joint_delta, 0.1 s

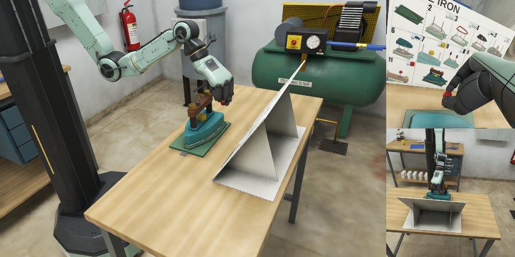R joints 9 23 97 -11 -87 34, 706 -108 975, 7 16 -98, 75 -66 -5, 3, tips 19 40 149, 21 72 151, 8 53 76, -13 51 67. Torso joints 709. Base. Camera 810 -1003 1433, -20 82 -54, 98 20 -7

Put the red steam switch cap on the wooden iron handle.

R558462593614469323497t501509498i501491498m500500500r500500500 B500500500
